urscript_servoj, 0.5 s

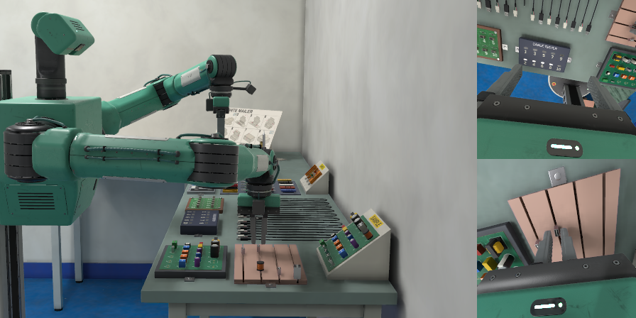R joints 89 13 -98 88 89 -83 -10, 584 23 45, 0 -1 -100, 100 -10 0, 15. L joints 114 58 -89 115 -69 104 -120, 481 281 291, 0 0 -100, 0 -100 0, 110. Torso joints 556. Camera 487 -1586 503, 3 99 -15, 100 -2 1
servoj([1.5553, 0.2355, -1.7046, 1.5354, 1.5569, -1.4419, -0.1728]) # right
rq_move(221) # right
servoj([1.9823, 1.0136, -1.5497, 2.0065, -1.2121, 1.8089, -2.1030]) # left
rq_move(0) # left
set_torso([0.556])

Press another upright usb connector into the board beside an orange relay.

servoj([1.5392, 0.2367, -1.7111, 1.5300, 1.5452, -1.4315, -0.1961]) # right
servoj([1.9830, 1.0131, -1.5493, 2.0055, -1.2114, 1.8092, -2.1033]) # left
